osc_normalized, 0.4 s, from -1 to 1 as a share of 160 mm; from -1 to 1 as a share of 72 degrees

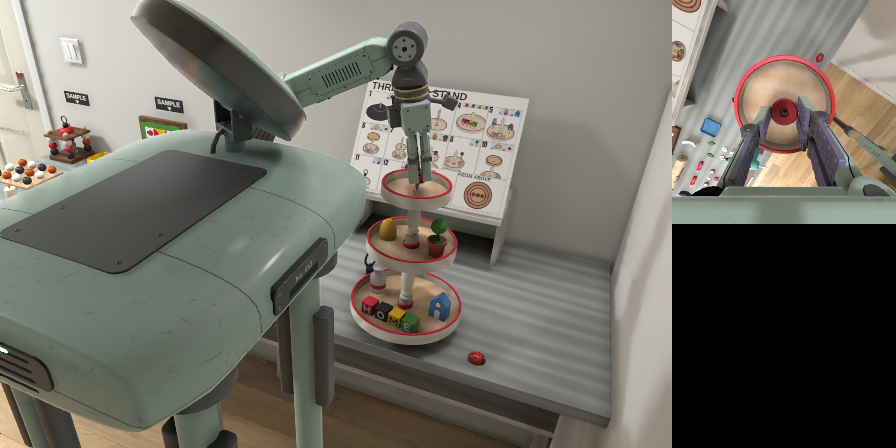R 548 -156 386, 8 -14 -99, -86 -51 0, 33. Base. Camera -427 -422 816, 79 36 -49, 42 -91 1

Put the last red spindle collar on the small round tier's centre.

[-0.002, -0.002, -0.046, 0.000, 0.000, 0.000, 0.50, 0.000, 0.000, 0.000]
